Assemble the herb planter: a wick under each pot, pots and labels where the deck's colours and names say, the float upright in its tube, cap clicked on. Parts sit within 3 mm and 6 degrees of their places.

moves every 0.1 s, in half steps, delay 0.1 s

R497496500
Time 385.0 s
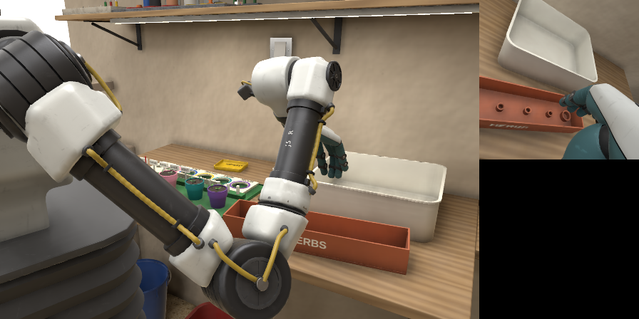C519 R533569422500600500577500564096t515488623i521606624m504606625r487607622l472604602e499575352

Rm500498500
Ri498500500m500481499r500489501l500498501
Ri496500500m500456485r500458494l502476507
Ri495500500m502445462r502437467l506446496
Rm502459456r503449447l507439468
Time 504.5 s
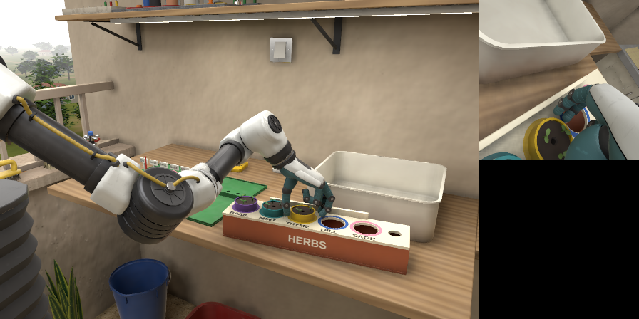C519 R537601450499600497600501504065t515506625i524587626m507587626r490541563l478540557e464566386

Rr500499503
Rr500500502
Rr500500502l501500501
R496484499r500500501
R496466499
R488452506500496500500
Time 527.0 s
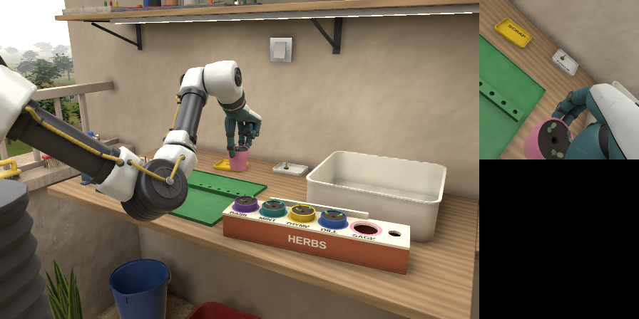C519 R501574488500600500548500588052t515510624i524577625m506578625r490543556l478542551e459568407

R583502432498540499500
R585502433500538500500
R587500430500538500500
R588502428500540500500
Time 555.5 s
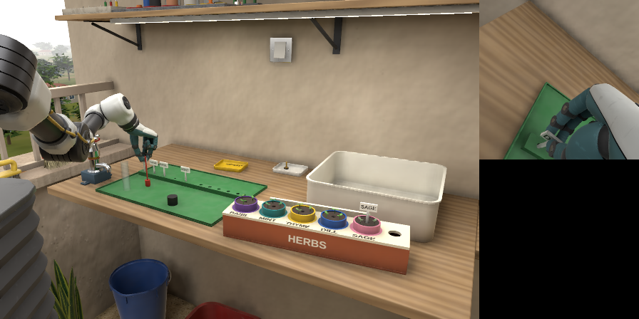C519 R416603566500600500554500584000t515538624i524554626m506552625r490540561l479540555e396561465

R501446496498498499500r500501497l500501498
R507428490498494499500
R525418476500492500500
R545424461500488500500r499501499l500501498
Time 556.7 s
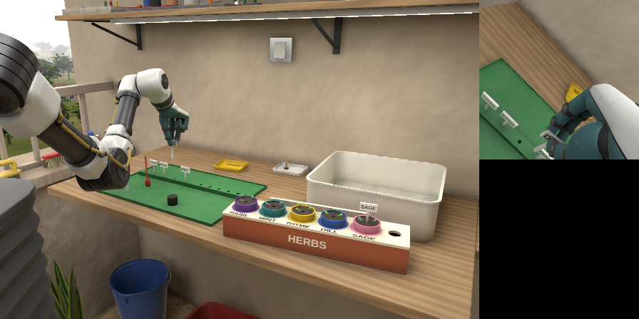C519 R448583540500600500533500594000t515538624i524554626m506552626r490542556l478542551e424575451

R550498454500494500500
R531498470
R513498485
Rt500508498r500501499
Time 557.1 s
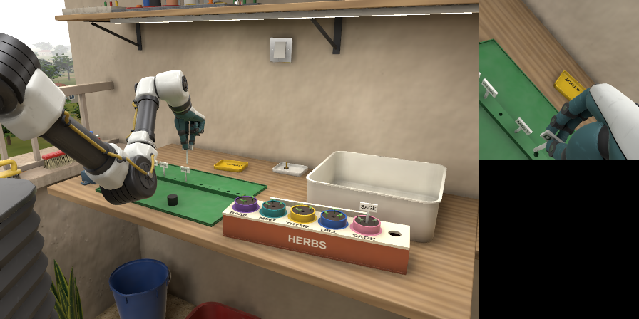C519 R460583531500600500528500596000t515538624i524554626m506552626r490542556l478542551e438577441

hold
hold
hold
hold
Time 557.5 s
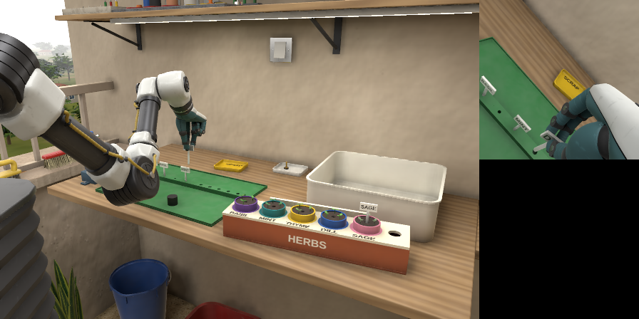C519 R460583530500600500528500596000t515538624i524553626m506552626r490543556l478542551e439577441

hold
R500496500
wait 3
B500500499
B500500492
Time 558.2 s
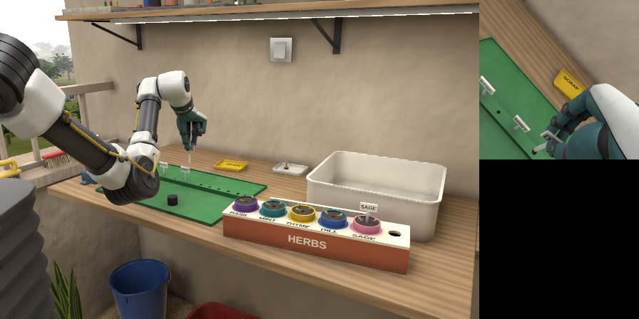C519 R460583530500600500528500596000t515538624i524553626m506552626r490543556l478542550e439577441

B500500477
B500500461
R498496496 B500500448
B500500438
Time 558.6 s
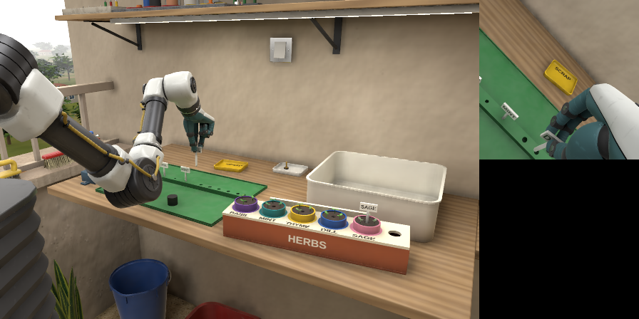C519 R469583524500600500534500594000t515538624i524553626m506552626r490543556l478542550e442577436

B500500431
B500500429
B500500431
B500500438
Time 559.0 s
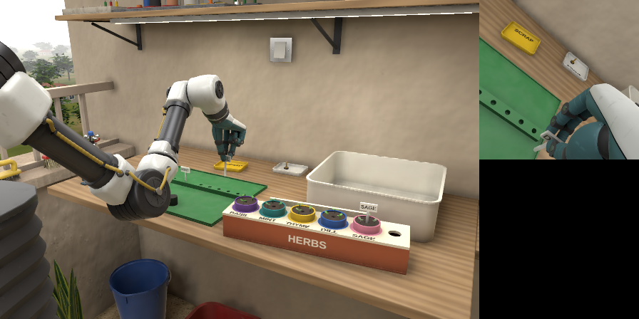C519 R492583500500600500552500585000t515538624i524553626m506552626r490543556l478542550e449577419

B500500449
B500500462
B500500478
hold
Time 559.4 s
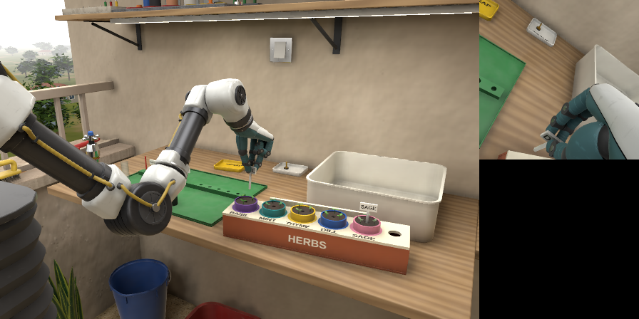C519 R507583478500600500565500576000t515538624i524553626m506552626r490543556l478542550e452577404

hold
hold
hold
hold
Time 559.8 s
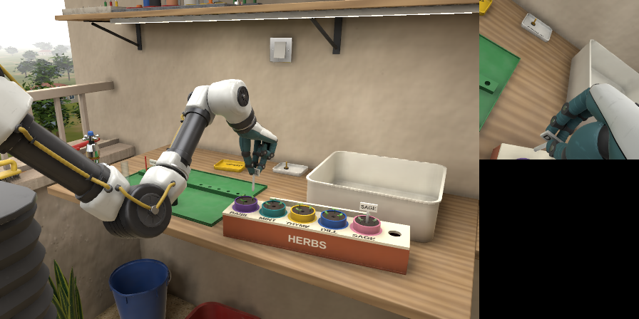C519 R508583476500600500566500575000t515538624i524553626m506552626r490543556l478542550e452577403

R507482490500498500500
R520468482501494498500
R546464464501490498500
R567474447503484500500
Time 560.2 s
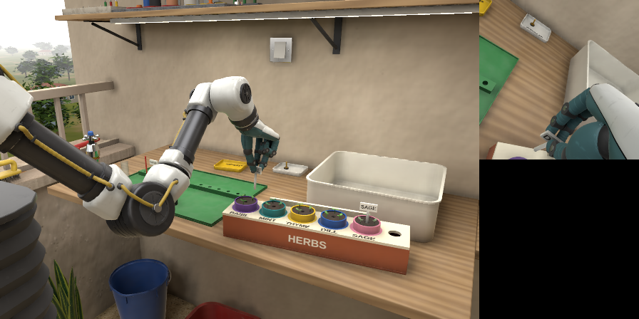C519 R510581474500600500565500576000t515538624i524553626m506552626r490543556l478542550e454575402

R582484433504480498500
R586490431505476496500
R587492430505474496500
R589492431504474498500
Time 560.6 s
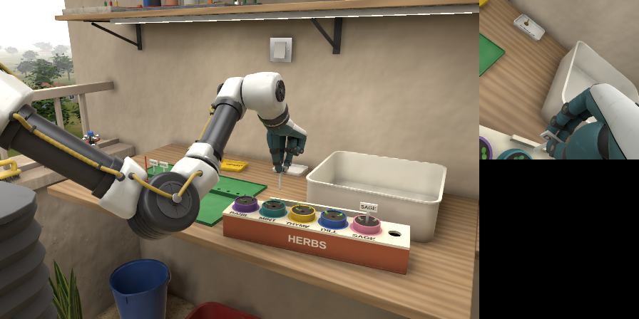C519 R526578462502600502554498584000t515538624i524553626m506552626r490543556l478542550e468566385

R585494433504478498500
R580500437504480498500
R568510446502484497500
R552518458502488497500
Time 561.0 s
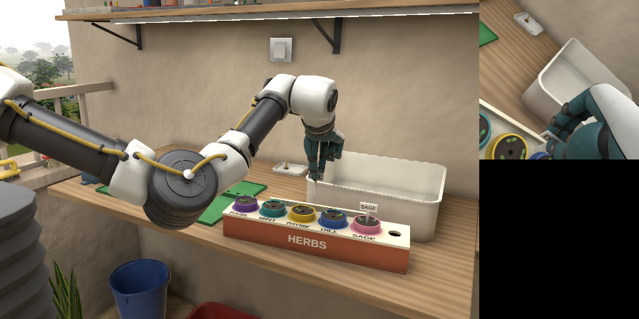C519 R544578449502600505539495592000t515538624i524553626m506552626r490543556l478542550e476554376

R529524477
R510524490
R497516498
hold
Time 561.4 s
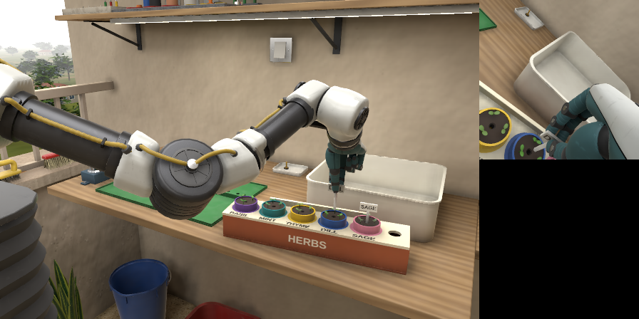C519 R552583443503600506534493594000t515538624i524553626m506552626r490543556l478542550e477551376

hold
hold
hold
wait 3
R494504501500498500500
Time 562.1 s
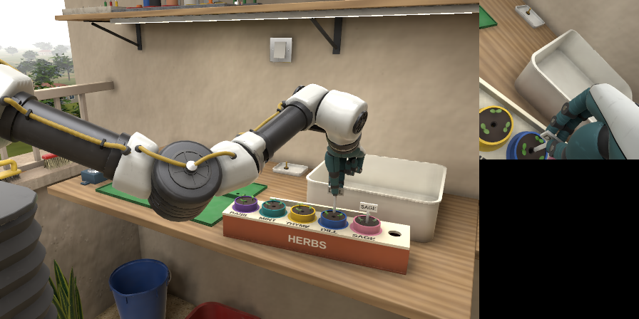C519 R552584443503600506534493594000t515538624i524553626m506552626r490543556l478542550e477552376

R494514501500496500500
R497520500
R497520500
R496518499
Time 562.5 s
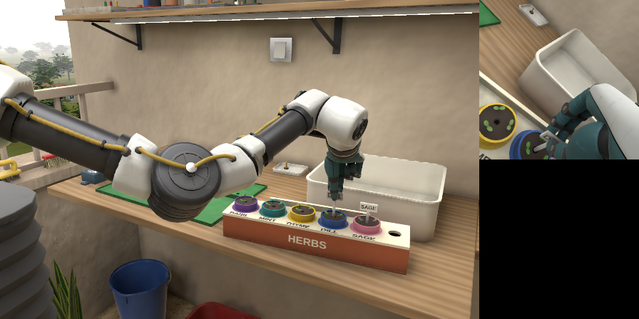C519 R552587444503600506533493594000t515538624i524553626m506552626r490543556l478542550e477553377

R497514498
R497508498
Rm500495497
hold
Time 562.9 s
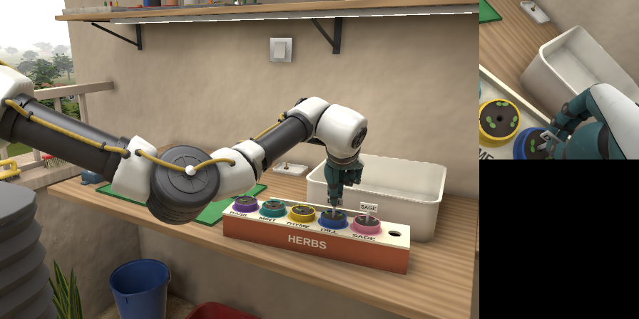C519 R552590444503600506533493594000t515538624i524553626m506552626r490543556l478542550e476554377

hold
Rt500507498
Rt500506498i499497498m500496498r500500501l500500501
Rt500504499i499498499m500497499r500500502l500499502
Rr500499503l501499503
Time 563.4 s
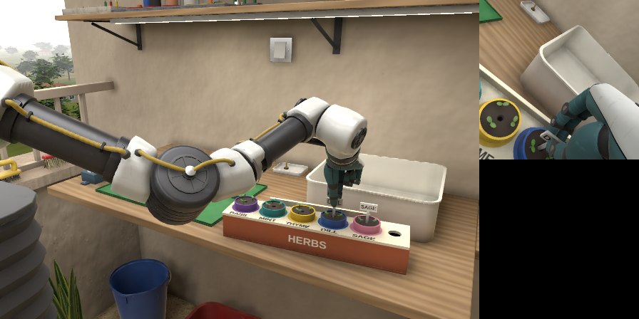C519 R552590444503600506533493594000t515537624i524553625m507552625r490543556l478542551e476554377

Rt500503499m499498499r500499503l501499503
Rt500503499i500499500
Rt500501500m500499500r500500499l500500499
Rt500499500i500501500m501501500
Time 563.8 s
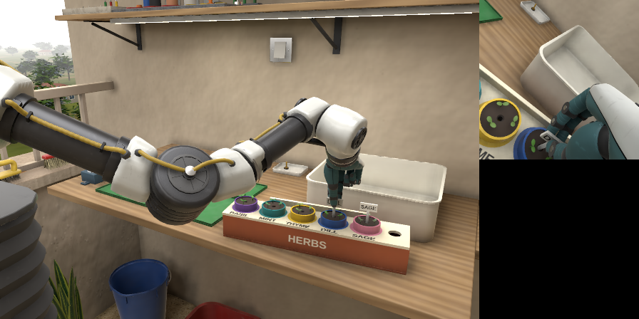C519 R552590444503600506533493594001t515537624i523554625m506552626r490542559l479540554e476554377

Rt500497500i500503500m501503500
Rt500495500i500506500m500505500r500501499
Rt500494500i500506500m500509500r500500502l500500502
Rt500498500r500499504
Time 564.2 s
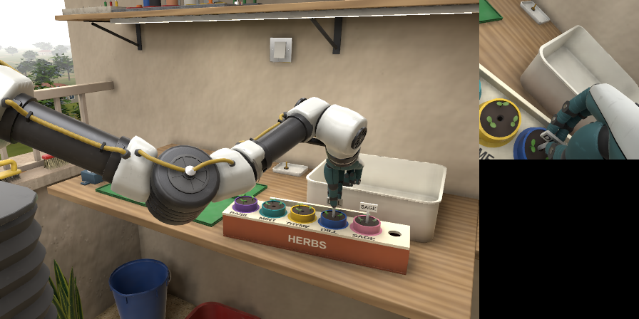C519 R552590444503600506533493594007t515534625i523557625m507555626r490542558l478541552e476554377

Rm500504500r500499503l500499505
Rr500500502
Rr500500502l501499504
hold
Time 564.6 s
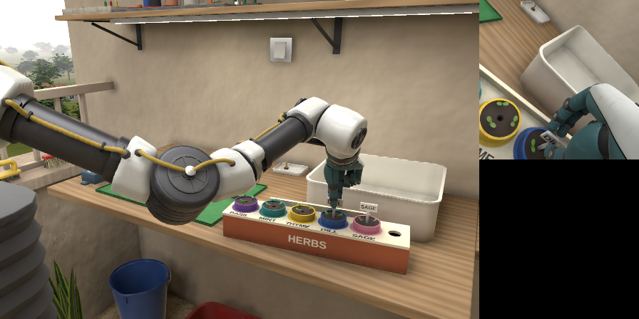C519 R552590444503600506533493594014t515532625i523561625m507562626r490541561l478540557e476554377

Rr500500502
Rr500500502l500500501
hold
Rr500500502
